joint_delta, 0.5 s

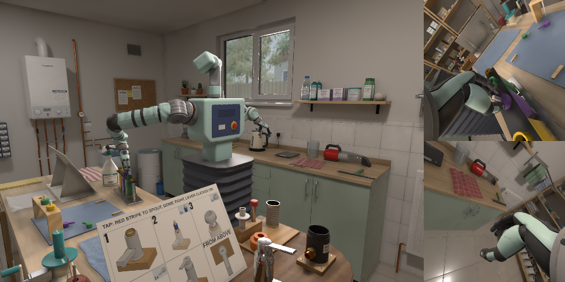R joints 58 15 104 139 -39 -94 23, 29 -563 289, 0 0 -100, -72 -69 0, 40, tips 12 13 104, 18 66 105, 3 66 105. L joints 59 62 -78 83 144 -125 -112, 371 353 161, 0 -1 -100, 99 -15 0, 16, tips 11 -25 105, 18 -55 106, 3 -52 105. Torso joints 455. Base. Camera -973 1001 571, 69 -70 -17, -71 -70 -1

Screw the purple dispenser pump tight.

R499503502501503499497501t500500500i500500500m500500500 L501521499497538542566502t501500500i500503499m500495503 B500500500
